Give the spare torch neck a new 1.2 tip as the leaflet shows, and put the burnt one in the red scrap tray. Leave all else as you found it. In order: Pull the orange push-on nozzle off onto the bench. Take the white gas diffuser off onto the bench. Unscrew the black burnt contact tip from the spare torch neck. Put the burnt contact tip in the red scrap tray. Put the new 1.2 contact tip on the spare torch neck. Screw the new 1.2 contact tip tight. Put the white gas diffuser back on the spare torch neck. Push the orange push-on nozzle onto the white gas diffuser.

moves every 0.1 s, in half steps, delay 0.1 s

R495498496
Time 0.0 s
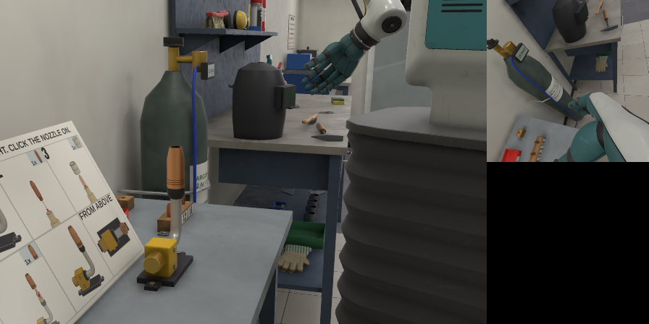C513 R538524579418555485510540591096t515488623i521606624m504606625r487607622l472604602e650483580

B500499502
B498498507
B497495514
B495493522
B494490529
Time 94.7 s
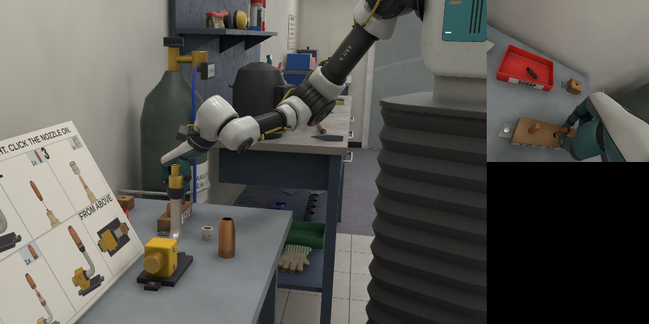C513 R462592561505600501412504548000t515536624i516557625m507544565r490541558l478540553e541539604

R503422472505442456500
R508422459502434457500m500501498r500501499l500501499
R513430450497430460500
R517438440494428465500
R518446436490428470500
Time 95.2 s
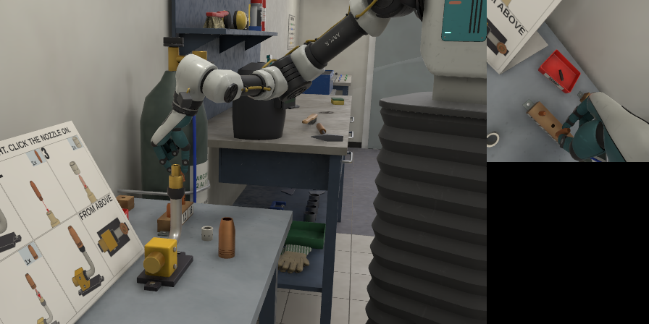C513 R465574553535593515407536497000t515536624i516557625m507545562r490542556l478542551e527526604

R518452433488426476500
R518454433486424479500
R515454434482424484500
R512456437478424486500
R507456440477424490500
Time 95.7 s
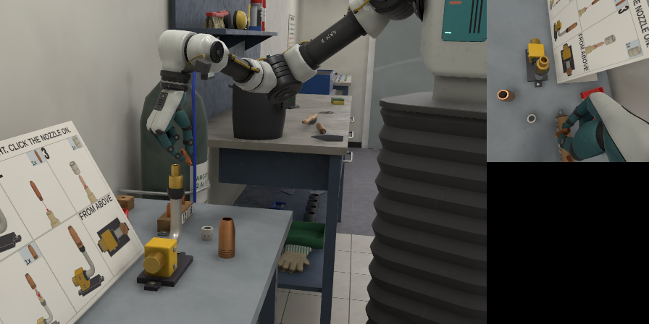C513 R469563537537588529438547437000t515536624i516557625m507545562r490542556l478542551e521528591

R504456441474424495500
R502456441471426498500
R500460443470428503500
R500470440468428506500
R500480440466430509500
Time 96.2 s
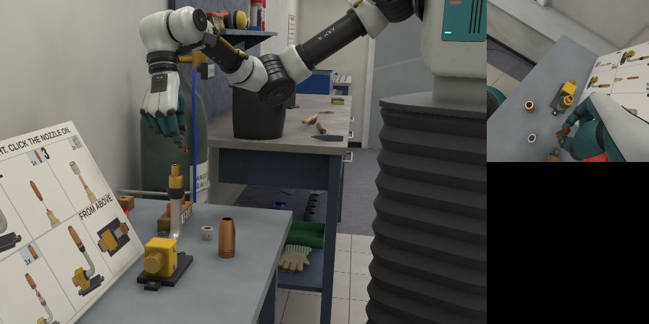C513 R468553521519595526494528404000t515536624i516557625m507545562r490542556l478542551e516527577

R503494442464432511500
R505504446463436512500
R507508458469448512500
R507506470478464509500
R505502486489482504500
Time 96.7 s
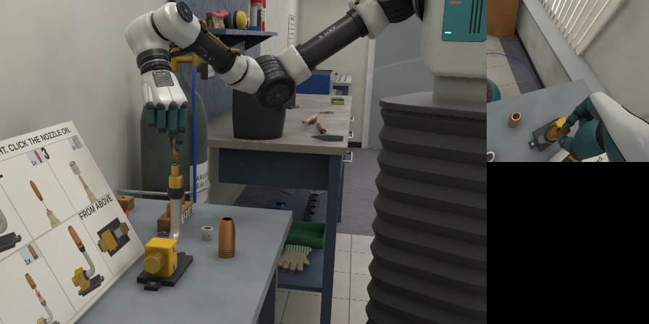C513 R468553507502600503545502411000t515536624i516557625m507545562r490542556l478542551e516528568

R504500495496494502500
hold
hold
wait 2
R503500500
R503506500
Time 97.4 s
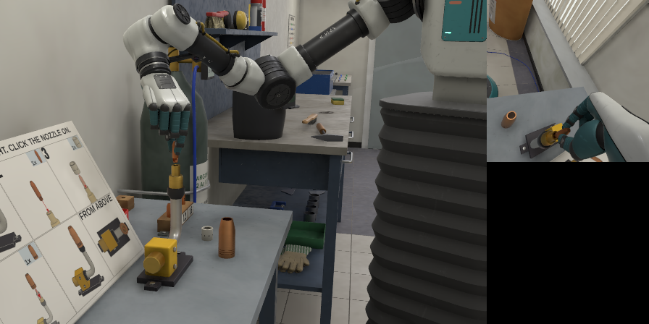C513 R468554506500600500549500413000t515536624i516557625m507545562r490542556l478542551e516528567

R504510498
R503510500
hold
hold
R503498500
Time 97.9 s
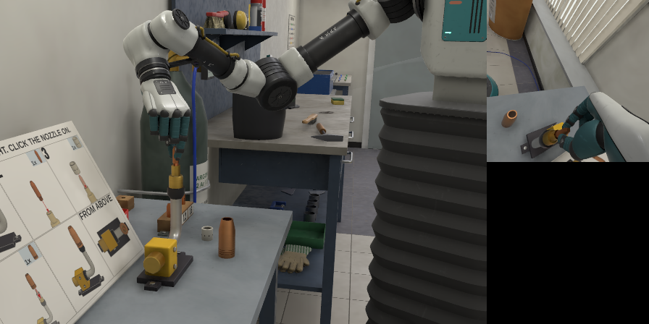C513 R468557506500600500549500413000t516535624i516557625m507545562r490542556l478542551e517529567

hold
R503498500500502500500t500513496r499501500
R503498500500512500500
R503498502500526500500
R503498502500544500500
R503498502500560500500
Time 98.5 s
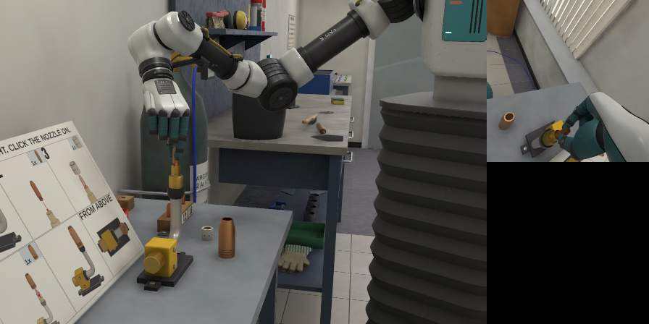C513 R468557506500600500533500406000t514535624i516557625m507545562r489543556l478542551e518530573

R503498502500578500500
R502498501502592501500
R502498501502598501500
R503498500499600502500
R503498500499598502500
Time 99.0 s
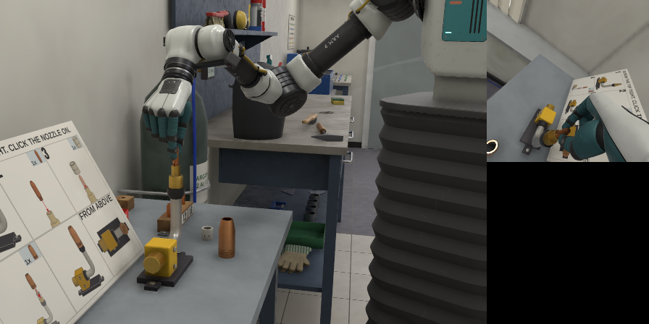C513 R468557506501600500457500410000t514536624i516557626m507545562r489543556l478542551e527537584

R503498500500598500500
R503498500502598501500
R503498500502598501500
R503498500503598500500
R503498500503598500500
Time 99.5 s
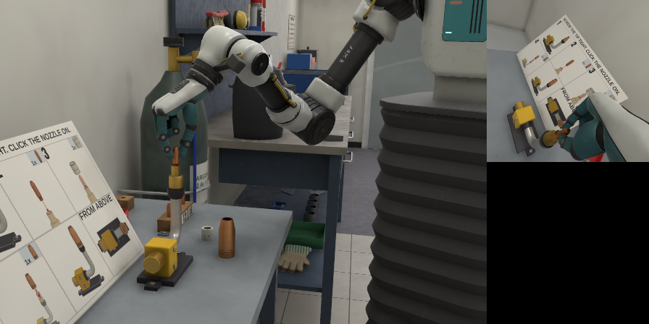C513 R468557506500600499403500475000t514535624i516557625m507545562r489543556l478542551e541550561

R503498500503600500500t503513496
R503498500503598500500
R504498498503586500500
R504498498503572500500
R504498498503554500500
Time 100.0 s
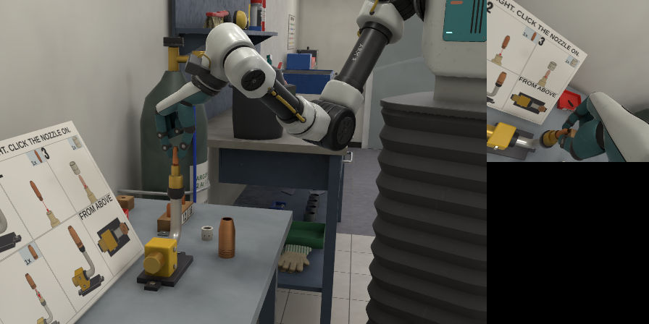C513 R468557506500600499414500551001t514535624i516556625m507545562r489543556l478542551e545547538

R504498498501538498500
R504498498501520498500
R503498500500508500500
hold
hold
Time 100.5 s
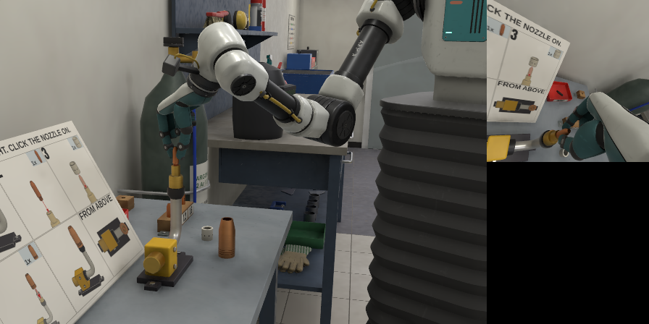C513 R468557506500600500425500566000t514535624i516556625m507545562r489543556l478542551e544544534

Rt503510497i502490497
R503498500500494500500t501504499i501496499
R503498500500470500500t500499500i500501500
R503498500500440500500t500497500i499503500
R503498500500414500500t500495500i499504499
R502496501500398500500
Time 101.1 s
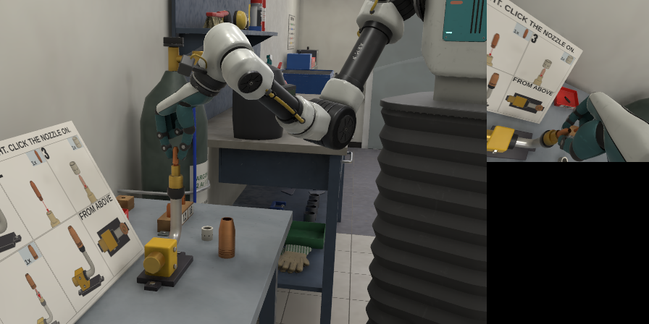C513 R468557506501600500406500534005t514532624i516560626m507545562r489543556l478542551e545548542

R502494501500392500500t500499500i500503500m500500501
R502494501499390502500m500500502r500498504l500500503
R503496500497392500500m500499507r500499504l501498505
R504496498498394499500t501500500m500497507r501498507l501498506
R504494498498394499500m499499507l501499503
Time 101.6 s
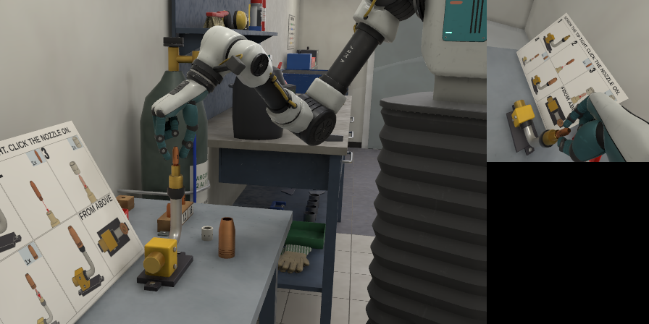C513 R468557506500600501418501442007t514531624i516563626m507543568r490541561l478540555e536546572

R504494498498396499500m499500505r500499505l500500502
R503494500498396499500r500500502l500500502
R501494498498396499500m500500502r500500502
R500494497497396498500m500500502
R500494497497396498500
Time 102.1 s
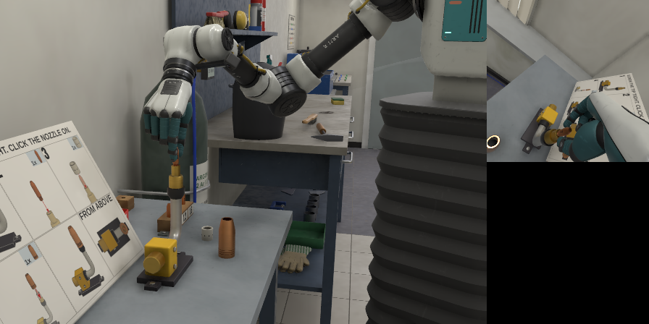C513 R468557506500600501498501400007t515531624i516563626m506543573r490540566l478540558e522533581

R501494498498402499500m500501501l500499501
R501494498498414499500
R504494498498440499500
R506494499500472500500l501500500
R503496502
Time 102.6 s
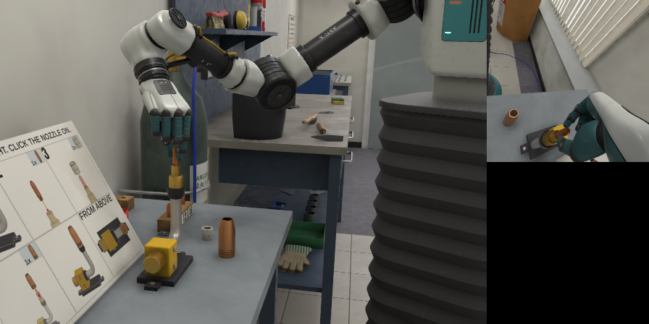C513 R468557506500600500556499417007t515531624i516563626m506544574r490540566l478539559e516528565

hold
R502496501500500500500t500501500i500498500
Rt500504500i500494500
hold
Rt500504500i501494500
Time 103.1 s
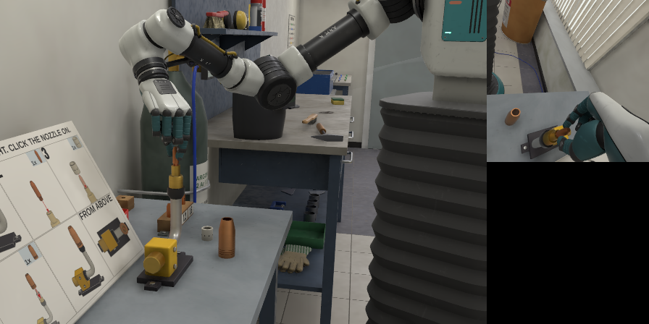C513 R468557506500600500557500418003t515534624i516559626m506544574r490540566l479539559e516528564

R504496501500502500500t500504500i500498499
Rt500504499i501494498
Rt501509497i502490496m500500497r500500498l500500498
R503498500500510500500t502514495i503484494r500500497
R503498500500528500500m500500497l501500497
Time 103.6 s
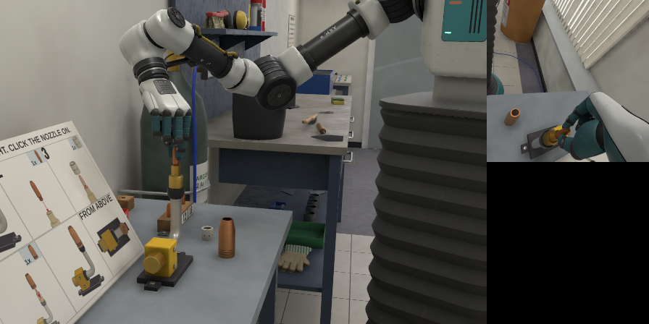C513 R468557506501600500554500416000t515535624i517557625m506544572r490540564l479539558e516528565

R503496502502550501500m500500497r500500497
R503496502500570503500i502486495m500500497r500500497l501501498
R503496502499588502500m500500497l500500498
R503496502500598500500m500500497r500500497l500500498
R503498502500604500500
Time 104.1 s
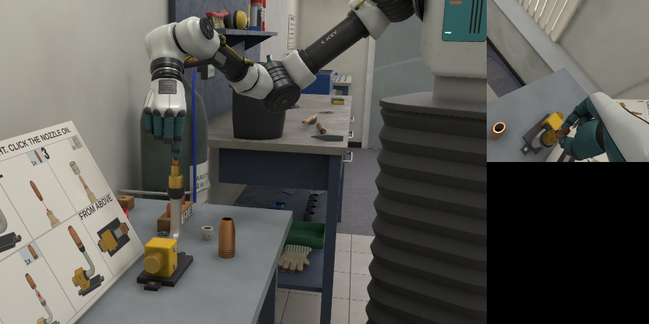C513 R468557506500600501493501400000t514536624i517557626m506544568r491540560l479540555e522532582

R503498500500608500500t504512496m500500497r500501497l500501498
R503498500499610502500
R503498500500608503500t504513496m500500497l500501498
R503498500502606501500r499501498
R503498500503608500500
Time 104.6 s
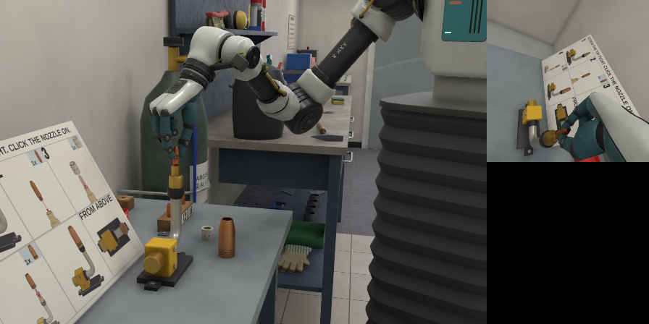C513 R468557506500600499415500447000t514535624i517556626m506544564r490541557l479541552e536547571

R503498500503610500500m500501499r499501499l500501499
R504498498503612500500
R504498498503606500500
R504498498503598500500t505514495r500502499
R504496498503584500500
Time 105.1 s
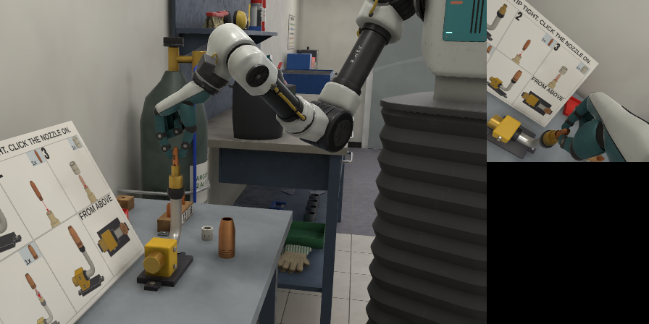C513 R468557506500600499407501537001t514535624i517556625m506545563r490542556l478542551e545548542

R504496498503566500500
R504496498503544500500
hold
hold
R504496498500500500500
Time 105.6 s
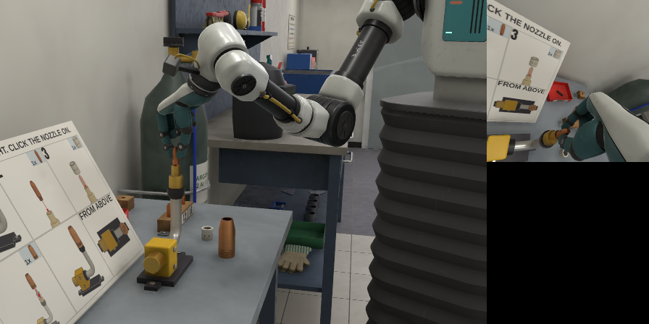C513 R468557507500600500424500565001t514535624i517556625m506545563r490543556l478542551e544544534

hold
Rt503508498i500493498
Rt500501500i500499500
R502496497500486500500t500498500i500502500
R503498500500460500500t500496500i500503500
R502498501500430500500t500496500i500503499
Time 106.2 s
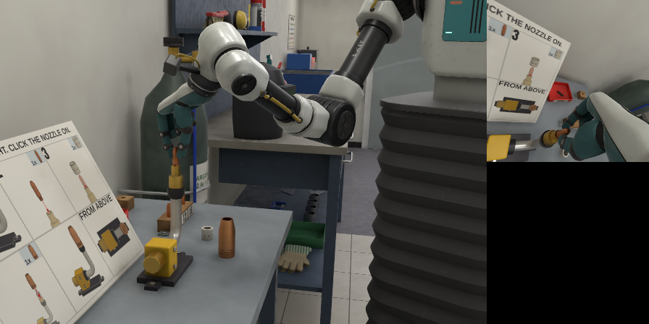C513 R468557506500600500420500560003t514534624i516559626m506545563r490543556l478542551e545546536

R503496502500408500500t500498500
R503496502500396500500i500503500m500500502r500499502l500499501
R503496502500390500500i499502500m500498504r500498504l500498504
R502496501499392502500t501500500m500499507r500496505l501497504
R501496498497392500500m500500505r500498506l501499505
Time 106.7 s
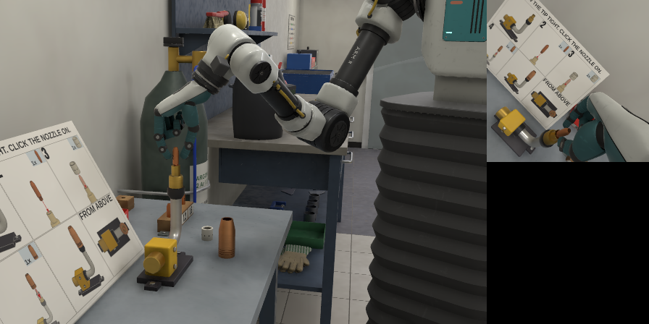C513 R468557506500600501402500479007t514531624i516563625m506544566r490542558l478540553e541550561

R504496498498396499500m500500504r500500504
R504496498498394499500m500500502r500501503l500500503
R504496498498394499500m500500502r500500502
R503496500498396499500m500500502r500500502l500500502
R500494500498396499500m500500502r500500502
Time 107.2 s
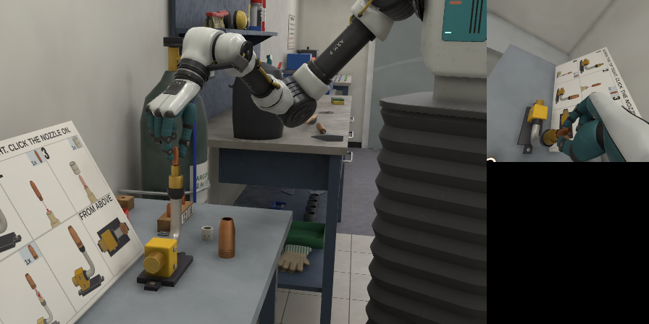C513 R468557506499600501460501409007t515531624i516563625m506544571r490540564l478539558e526536584

R498494499498396499500m500500502
R500494497498398499500m500500502
R502496497500408497500
R504496498500422497500
R504494498498452499500
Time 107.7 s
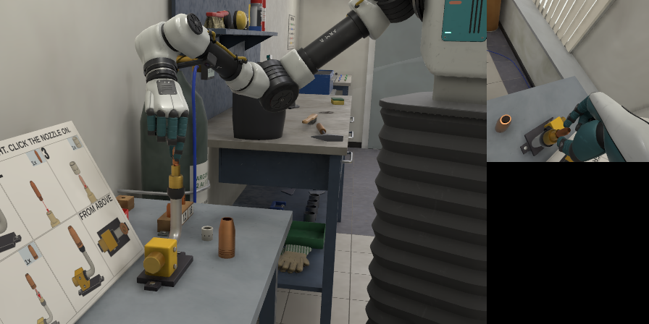C513 R468557506500600500544500410007t515531624i515563625m507544574r490540566l478539559e517529568

R504494501
hold
hold
hold
hold
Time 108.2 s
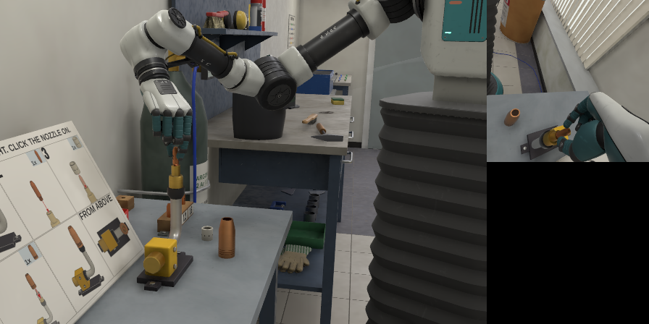C513 R468557506500600499556499417007t515531624i515563625m507544574r490540566l478539559e516528565

Rt500504500i500496500
hold
R502496501i500495500
Rt500499500i501495500
R503496500502502501500i500497500
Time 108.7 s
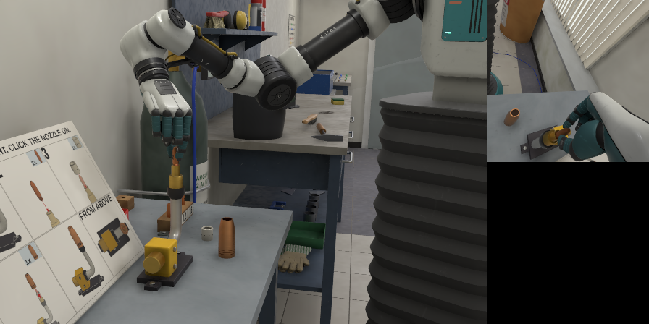C513 R468557506500600500556499417002t515534624i516559626m507544574r490540566l478539559e516528565

R503498500502504501500t500505499i501495498
R504498501500518500500t501510497i502491496m500500497r500500497l501500498
R503498502500534500500t501507499i501495498
R503496502500558500500i501494498m500500497r500500497l501500497
R503496502500578500500t502507498i501493498m500500497r500500497
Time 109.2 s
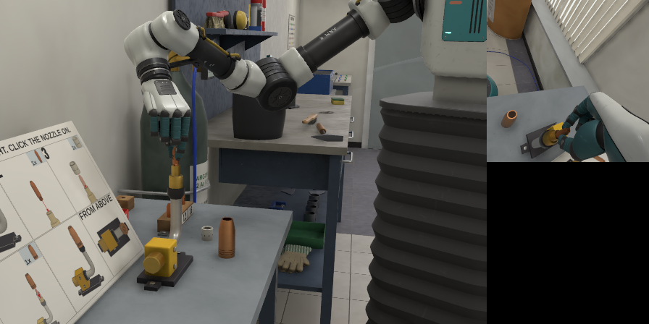C513 R468557506500600500541500409001t515535624i516557625m507544572r490540563l479539557e518530573

R503498502500592500500t502508497i501491497m500500497l500500498
R504498501499600502500t502510497i501488496m500500497r500500497l500500498
R503498500499606502500t503511497i502487495m500500497r500500497l500501498
R503496500499606502500i503486495m500500497l500501498
R503498500500608500500t503512496m500500497r500501497l500501498
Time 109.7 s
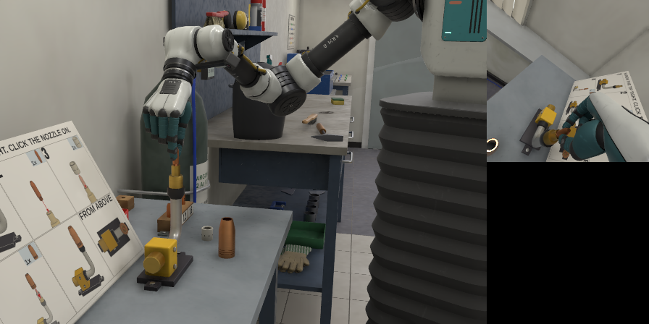C513 R468557506500600500458500409000t514536624i516557625m507544567r490540559l479540554e528538583

R503498500502606501500i502486495m500500497l500501498
R504498498502606501500
R504498498503610500500
R503498500503610500500t504513496i501487495m500501498r500501499l500501499
R503498500503610500500
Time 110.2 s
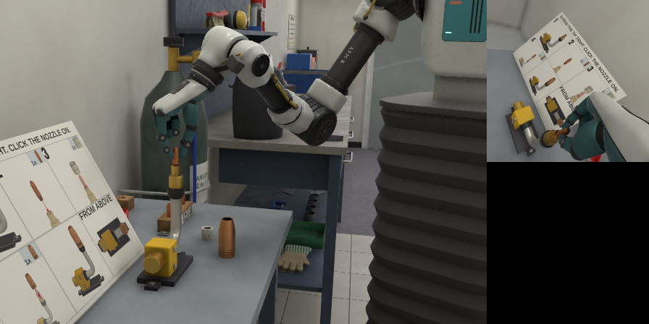C513 R468557506501600499402500481000t514536624i517557625m507544564r490541557l478541552e543550555

R504496498503604500500
R504496498503594500500
R504498498503576500500i502488495r499501499
R504496498503558500500
R504496498503534500500
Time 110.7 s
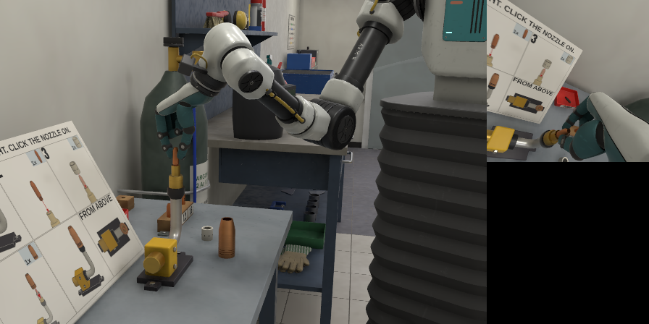C513 R468557506500600499418500558001t514535624i516556625m507545562r490542556l478542551e544545536

hold
hold
R503496500500500500500t504512496i502490496
R503496500500496500500t502505499i501496499
R503496500500470500500t500499500i500501500
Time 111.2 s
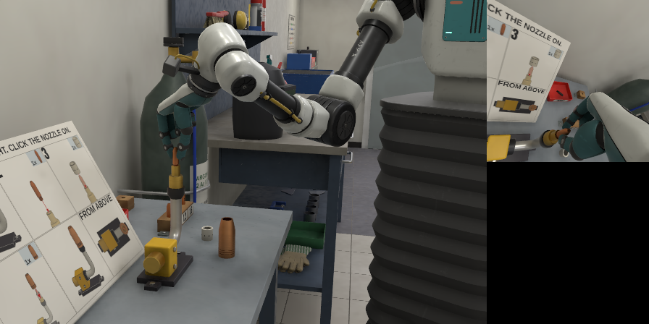C513 R468557506500600500424500565001t514535624i516557625m507545562r490543556l478542551e544544534

R503496500500442500500t500497500i499502500
R503498500500416500500t500496500i499502500
R502498501500400500500
R502496501500392500500
R502494501499390502500i500502500m500500502r500499502l500500502
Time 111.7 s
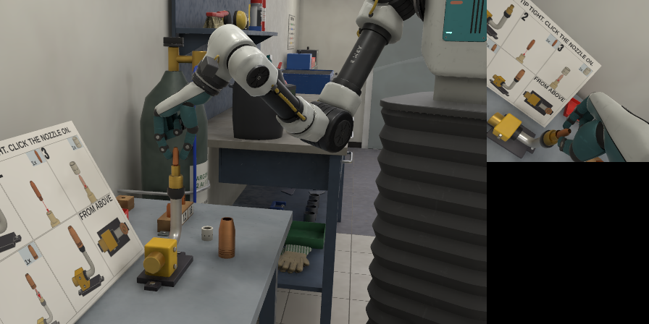C513 R468557506500600501400500497006t514531624i516560625m507545562r490543556l478542551e544550552

R503496500497392500500t501500500m500499507r500498506l501498505
R504496498498394499500i500502500m500499505r500499504l501496505
R504496498498396499500m499499508r500499507l501498505
R504496498498396499500l500500503
R503496500498396499500m500500505r500499505l500500503
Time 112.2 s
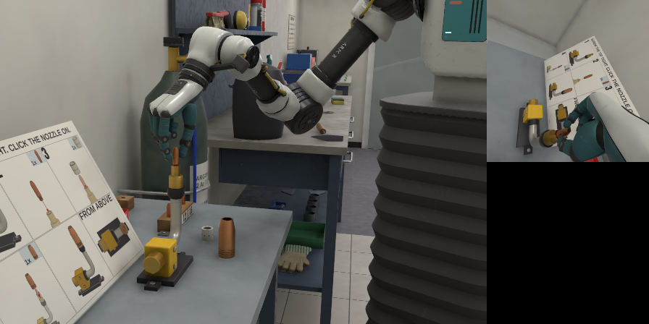C513 R468557506500600501444501417007t515531624i516562625m506543571r490540564l478539557e530540581

R503494500498396499500r500500502
R501494498498396499500m500500502r500500501
R500496500498398499500
R501496498498402499500
R502496497500414497500
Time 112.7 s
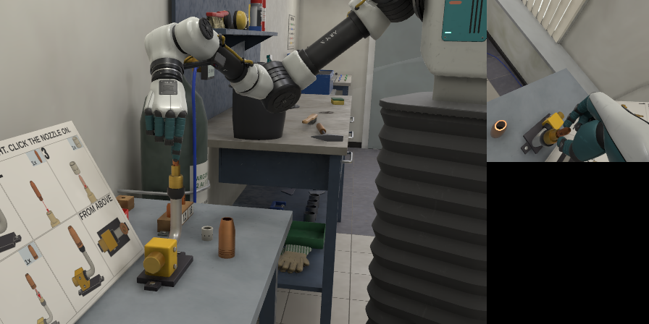C513 R468557506499600500530500405007t515531624i516562625m506543574r490540566l478539559e519530574

R504494498500440497500
R504494498500470500500
R503496502
R503496502500500500500
hold
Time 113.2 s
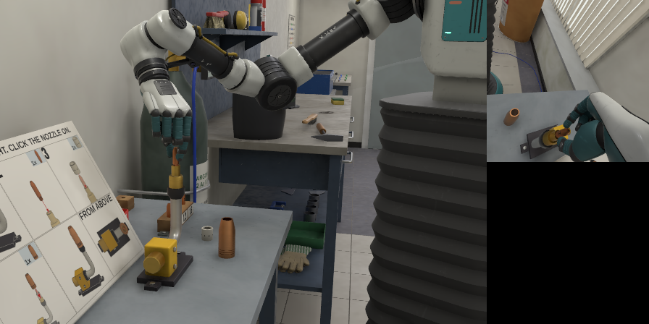C513 R468557506500600500555500417007t515531624i516562625m506543574r490540566l478539559e516528566

hold
Rt500504500i500496500
hold
R503496500502502501500t500504500i500495500
Rt500504500i500495500
